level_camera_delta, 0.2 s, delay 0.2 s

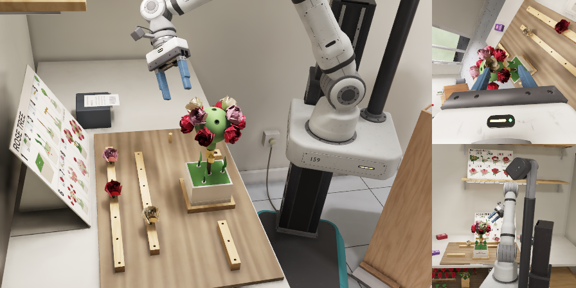R -56 562 1038, 31 65 -70, -71 64 28, 62. Base. Camera 870, 5 57 82, 100 -8 0

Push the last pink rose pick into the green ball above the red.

R413563528522518525500
